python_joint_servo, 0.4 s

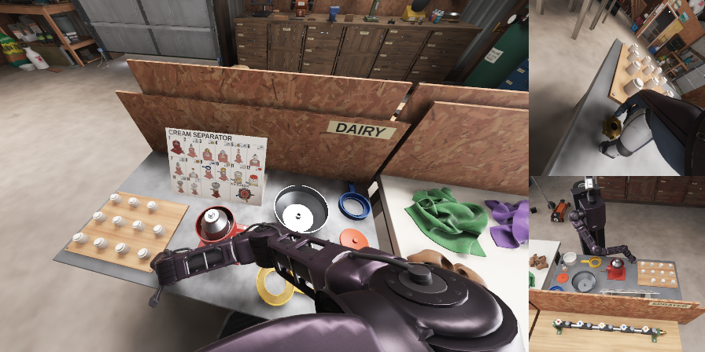R joints 40 -10 -93 70 12 -54 52, 361 248 2, 0 0 -100, 70 71 0, 31, tips 13 9 105, 13 68 105, 5 37 62, -8 34 55, -18 33 50. Torso joints 693. Base. Head -18 50. Camera 124 -24 680, 61 -20 -77, -31 -95 0
arm.servo_j([0.699, -0.170, -1.619, 1.224, 0.215, -0.947, 0.900])
arm.gripper.move(0.031)
arm.move_thumb(0.013, 0.009, 0.105)
arm.move_index(0.013, 0.068, 0.105)
arm.move_middle(0.005, 0.037, 0.062)
arm.move_ring(-0.008, 0.034, 0.055)
arm.move_little(-0.018, 0.033, 0.050)
torso.move(0.693)
base.move(0.000, 0.000, 0.000)
head.move(-0.313, 0.873)

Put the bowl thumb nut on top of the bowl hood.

arm.gripper.move(0.001)
arm.move_thumb(0.013, 0.024, 0.105)
arm.move_index(0.012, 0.060, 0.105)
arm.move_little(-0.017, 0.033, 0.050)
